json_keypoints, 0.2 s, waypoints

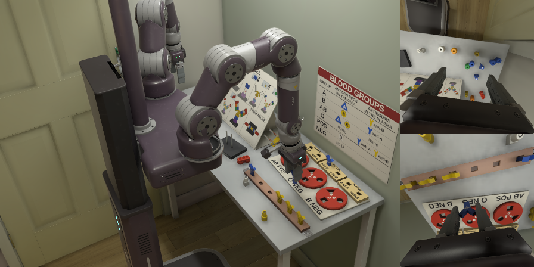R 390 -176 93, 13 1 -99, -4 100 1, 38. L 239 499 199, 0 0 -100, 0 100 0, 94. Base. Camera -316 -1201 1164, 28 76 -58, 91 -40 -8
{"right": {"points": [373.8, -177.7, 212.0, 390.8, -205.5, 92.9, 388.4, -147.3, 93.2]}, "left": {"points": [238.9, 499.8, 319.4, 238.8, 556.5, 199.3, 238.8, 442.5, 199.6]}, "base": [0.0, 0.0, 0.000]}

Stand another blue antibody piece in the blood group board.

{"right": {"points": [428.9, -198.1, 210.8, 445.9, -224.5, 92.1, 444.9, -172.3, 91.8]}, "left": {"points": [239.2, 499.7, 319.3, 239.1, 556.5, 199.2, 239.0, 442.5, 199.4]}, "base": [-0.1, 0.2, 0.000]}
